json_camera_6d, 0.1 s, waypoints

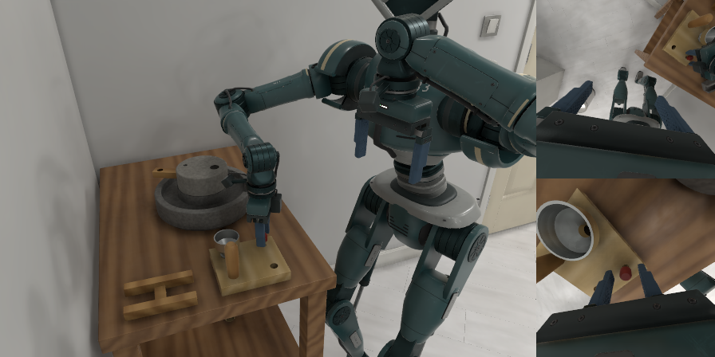R -12 137 1005, 3 87 49, 18 -49 85, 43. L 205 -28 721, 3 87 49, -58 -39 72, 110. Base. Camera 666, -3 -87 -49
{"right": {"position": [-0.012, 0.137, 1.005], "rotation": [-0.982, -0.068, 0.174, 0.185, -0.486, 0.854], "gripper": 0.043}, "left": {"position": [0.205, -0.028, 0.721], "rotation": [-0.816, 0.303, -0.493, -0.578, -0.387, 0.718], "gripper": 0.110}, "base": [0.000, 0.000, 0.000]}

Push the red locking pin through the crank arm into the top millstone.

{"right": {"position": [-0.012, 0.137, 1.005], "rotation": [-0.981, -0.067, 0.184, 0.194, -0.489, 0.851], "gripper": 0.003}, "left": {"position": [0.205, -0.028, 0.721], "rotation": [-0.816, 0.303, -0.493, -0.578, -0.387, 0.718], "gripper": 0.110}, "base": [0.000, 0.000, 0.000]}
